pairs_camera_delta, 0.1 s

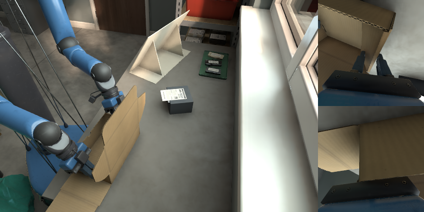R -235 247 758, 51 72 47, 32 -66 67, 6. L -150 68 880, 32 88 35, 33 -45 83, 35. Base. Camera 738, 0 -71 -71

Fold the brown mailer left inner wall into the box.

R: position x=+0 y=+6 z=+6 rotation rx=+0.2 ry=+0.2 rz=-0.5 grip=-6 | L: position x=-1 y=+11 z=+9 rotation rx=+8.5 ry=+1.6 rz=-1.5 grip=-6
